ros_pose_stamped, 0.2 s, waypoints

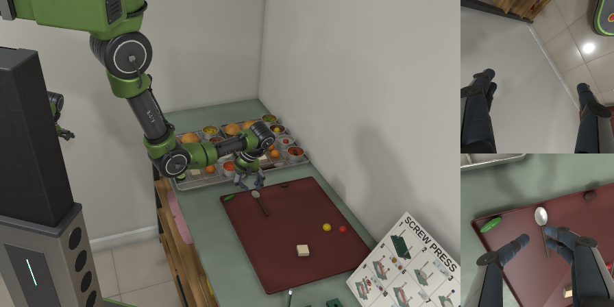R 419 -499 927, 16 -18 -97, 44 -87 23, 24, tips 0 -21 145, 12 20 146, -12 20 147. L 414 293 927, 37 7 -93, -93 11 -36, 126, tips 0 75 145, 12 -74 147, -12 -74 147. Base. Camera -820 -727 2002, 78 20 -59, 26 -96 3
right_pose: {position: {x: 0.4194, y: -0.4995, z: 0.9265}, orientation: {x: 0.964, y: 0.235, z: 0.059, w: 0.106}}
right_gripper: {position: 0.0242}
right_thumb: {thumb_x: 0.0000, thumb_y: -0.0212, thumb_z: 0.1452}
right_index: {index_x: 0.0115, index_y: 0.0198, index_z: 0.1461}
right_middle: {middle_x: -0.0115, middle_y: 0.0204, middle_z: 0.1470}
left_pose: {position: {x: 0.4142, y: 0.2931, z: 0.9270}, orientation: {x: -0.661, y: 0.726, z: -0.099, w: 0.163}}
left_gripper: {position: 0.1261}
left_thumb: {thumb_x: 0.0000, thumb_y: 0.0752, thumb_z: 0.1454}
left_index: {index_x: 0.0115, index_y: -0.0741, index_z: 0.1465}
left_middle: {middle_x: -0.0115, middle_y: -0.0741, middle_z: 0.1465}
base: {forward: 0.0000, left: 0.0000, turn_left: 0.000}

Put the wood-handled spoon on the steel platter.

right_pose: {position: {x: 0.4133, y: -0.5341, z: 0.9236}, orientation: {x: 0.949, y: 0.286, z: 0.062, w: 0.120}}
right_thumb: {thumb_x: 0.0000, thumb_y: -0.0213, thumb_z: 0.1451}
right_index: {index_x: 0.0115, index_y: 0.0197, index_z: 0.1462}
right_middle: {middle_x: -0.0115, middle_y: 0.0203, middle_z: 0.1471}
left_pose: {position: {x: 0.4141, y: 0.2932, z: 0.9270}, orientation: {x: -0.661, y: 0.725, z: -0.099, w: 0.163}}
